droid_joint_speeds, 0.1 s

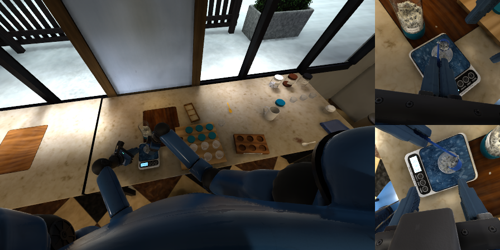R joints -36 15 86 17 -84 -43, 460 140 159, 7 41 -91, 98 -18 0, 66. L joints 25 -11 106 42 -76 106, 463 236 146, 56 -46 -69, -68 -73 -6, 6. Torso joints 770. Base. Head -10 57. Camera 97 -11 923, 53 -10 -84, -18 -98 0

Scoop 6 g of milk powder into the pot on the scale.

[-0.03, -0.01, 0.02, -0.02, 0.00, 0.03, 0.30, -0.02, 0.00, 0.06, -0.08, -0.04, 0.02, 1.00, 0.000, 0.000, 0.000, 0.00, 0.00, 0.00]
